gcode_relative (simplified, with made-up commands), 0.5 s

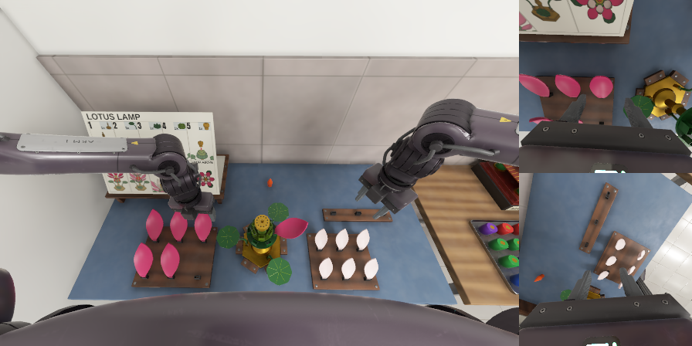R 383 -300 230, 0 0 -100, -86 -51 0, 52. L 395 186 132, 0 0 -100, -8 -100 0, 71. Base. Head 0 54. Camera 128 0 740, 58 0 -81, 0 -100 0

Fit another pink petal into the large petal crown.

T1 G91 G1 X0.3 Y0.0 Z-0.1
T2 G91 G1 X1.9 Y9.0 Z-75.6 A-0.1 B0.2 C2.9 S71.1
